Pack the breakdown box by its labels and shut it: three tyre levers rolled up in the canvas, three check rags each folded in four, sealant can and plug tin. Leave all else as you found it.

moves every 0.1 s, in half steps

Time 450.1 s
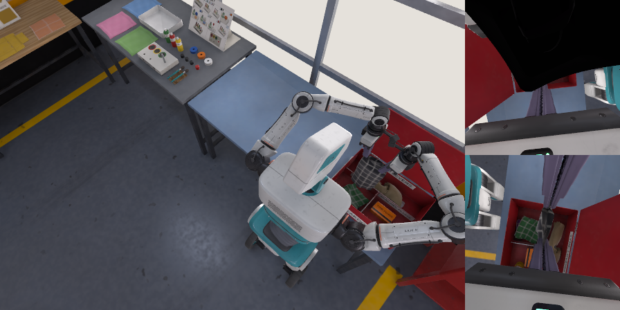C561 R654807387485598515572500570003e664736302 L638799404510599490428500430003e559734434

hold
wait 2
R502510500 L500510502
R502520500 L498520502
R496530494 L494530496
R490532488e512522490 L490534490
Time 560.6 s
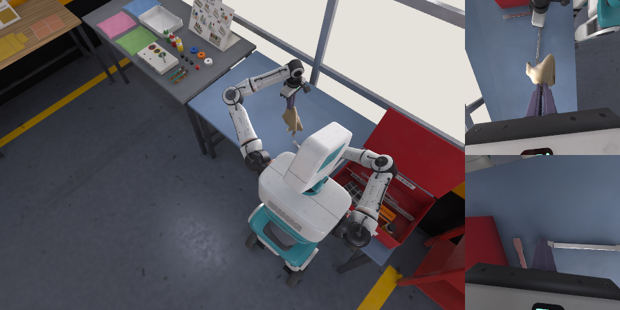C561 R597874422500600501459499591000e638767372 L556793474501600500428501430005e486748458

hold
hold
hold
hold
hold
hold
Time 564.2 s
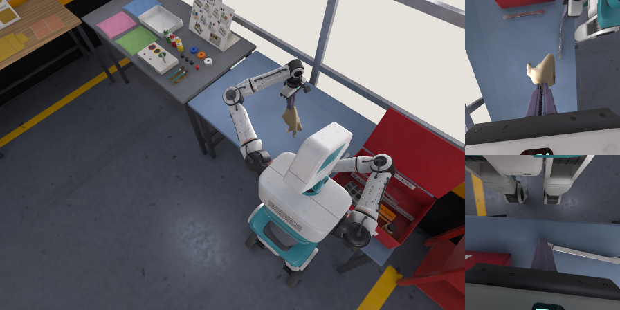C561 R577874395501600501437499578000e637767373 L557793474501600500428501430005e486748458

hold
hold
hold
hold
hold
hold
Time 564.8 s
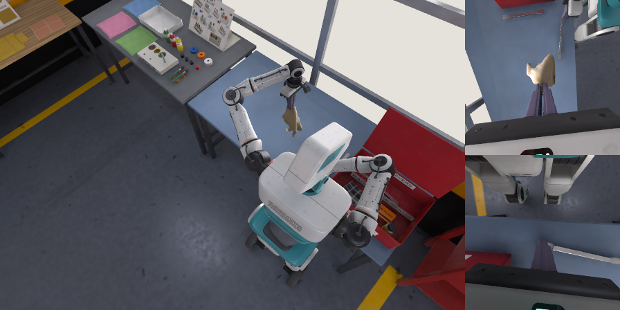C561 R577874395501600501437499578000e637767373 L557793474501600500428501430005e486748458

hold
hold
hold
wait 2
R498514492498492500500
R498514492498482500500
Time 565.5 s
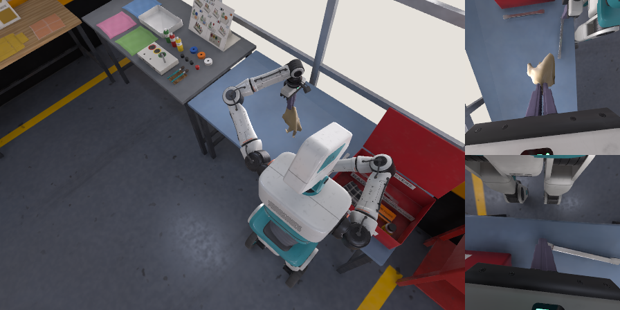C561 R577874395501600501436499576000e636767373 L557793474501600500428501430005e486748458

R498514492496478502500
R498514492496480502500
R498514492498480500500
R498514492498480500500
R498514492498486500500
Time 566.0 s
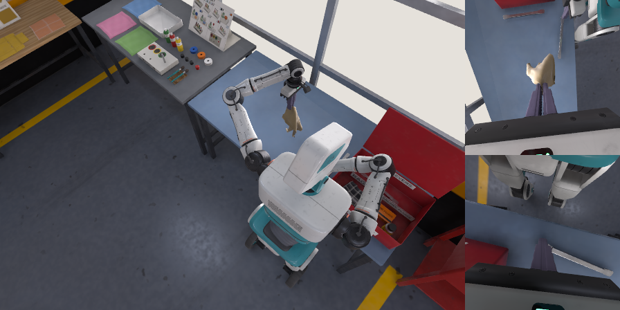C561 R577874395501600501422500563000e636767373 L556793474501600500428501430005e486748458

hold
hold
hold
hold
hold
hold
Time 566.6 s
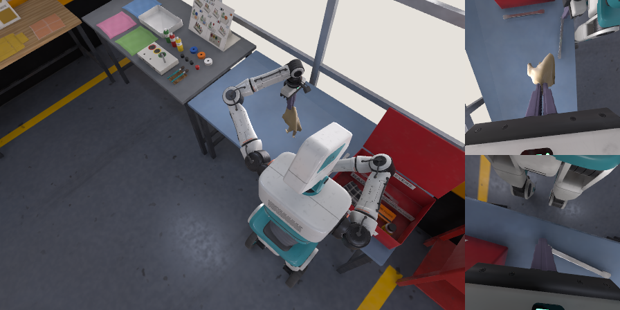C561 R577874395501600501421500561000e636767373 L556793474501600500428501430005e486748458

R502494496498506502540 L502500496
R506476498498514502500 L506500492
R512456508496522504500 L510498490
R516446511496530508500 L510498486
R518452511494532512500 L510498486
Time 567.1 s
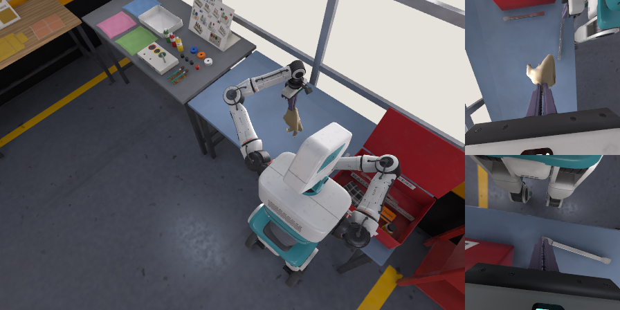C561 R579866396497600499432499573014e641763369 L558793472501600500428501430005e487748458

R518460509494532512500 L510498486
R518464511494532512500 L511500484
R518464511494532512500 L511500484
R518464511494532514500 L509500484
R518464511494532514500 L510500486
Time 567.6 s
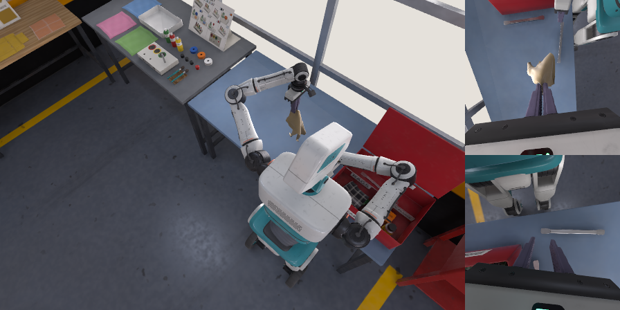C561 R583856398486599497455496589040e652761360 L561792468501600500428501430005e489747459

R518464511494532512500 L510498486
R518462511494532512500 L512498486
R520462513494532512500e523488469 L511498484
R520464513494532514500 L511500484
R516466513496530514500 L509500484
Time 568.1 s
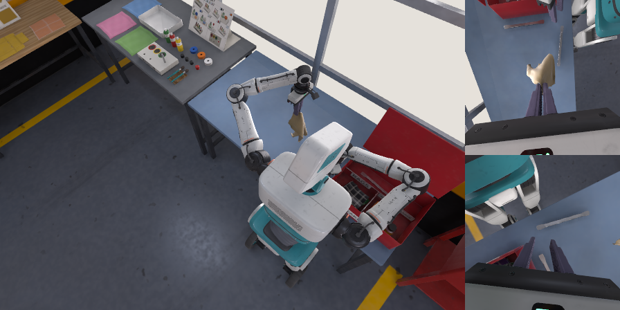C561 R589844402471596499488497599040e659759351 L564792464501600500428501430005e491745459

R516468511497530516500 L510498486
R514472510501528520500 L510498486
R512478508507524524500 L509498484e510488498
R510482508509522526500 L511498484e510488498
R510480508509522526500 L512498486e510490498
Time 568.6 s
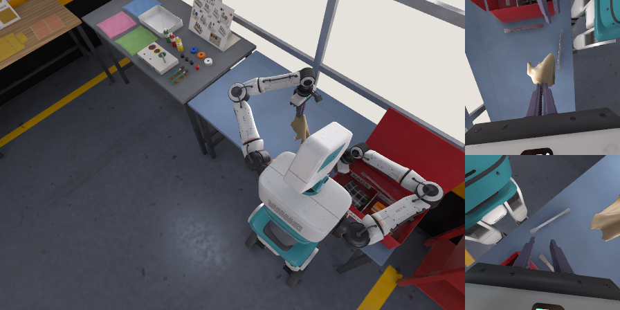C561 R593838405456589509512496599040e667763338 L566791460501600500428501430005e493743458

R510480508509522526500 L510500486
R510480510509522526500 L510500486
R510480508509522526500 L509498484
R512480508511522526500 L509498484
R512480508511522526500 L512498486
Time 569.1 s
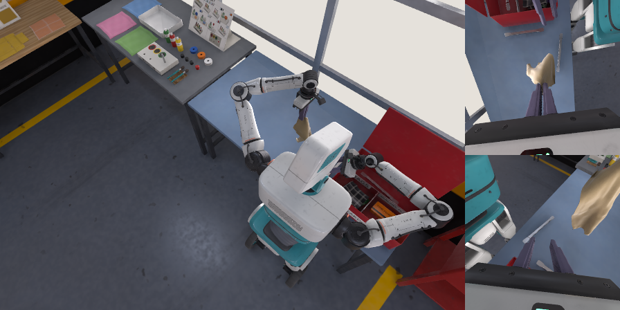C561 R596832407439574528534493594040e674771321 L569791456501600500428501430005e496741458

R512480510509522526500 L511500484500500502500
R512478510509522526500 L509500484
R514478508509522526500 L510498486
R514478508511522526500 L510498486
R514480510511522526500 L510500486
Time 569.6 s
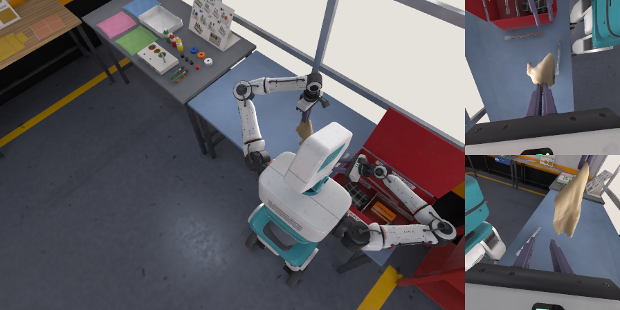C561 R600826409431553550557496582040e675780307 L572791451500600501428500430005e499739458

R512478510513520528500 L512500486
R508476508517516527500 L511498484
R506476510519512525500 L509498484
R504476510521510525500 L510498486
R502478508523508523500 L510498488
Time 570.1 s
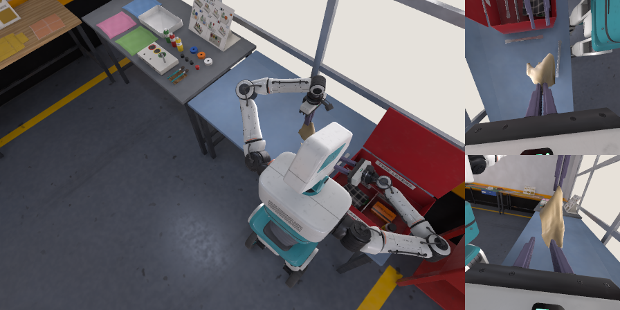C561 R602819412430526566568500573040e672793296 L575790447500600501428500430005e502738458

R504480506521506521500 L510498488
R502484506517504517500 L508498490
R500488504512504512500 L504500492
R500494502506504506500
hold
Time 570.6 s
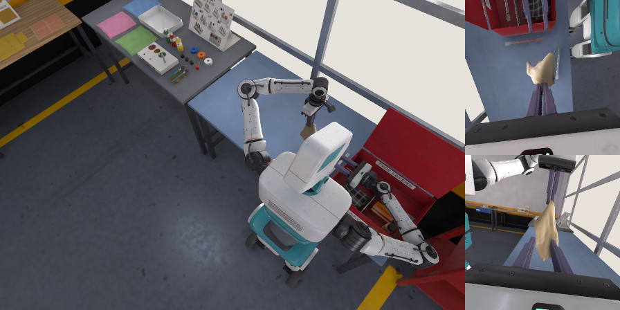C561 R603815413431508572572499570040e668805292 L576790444500600501428500430005e504737457

R500500500
hold
hold
hold
hold
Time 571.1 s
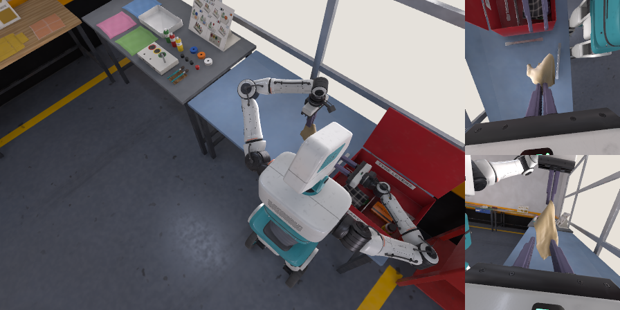C561 R603815413431507572572499569040e668805292 L576790444500600500428500430005e504737457

hold
hold
hold
hold
hold
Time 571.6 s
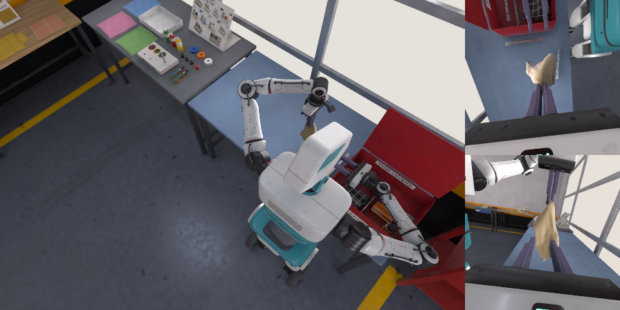C561 R603815413431507572572499569040e668805292 L576790444500600500428500430005e504737457

hold
hold
hold
hold
L502500500500492500500e500492496
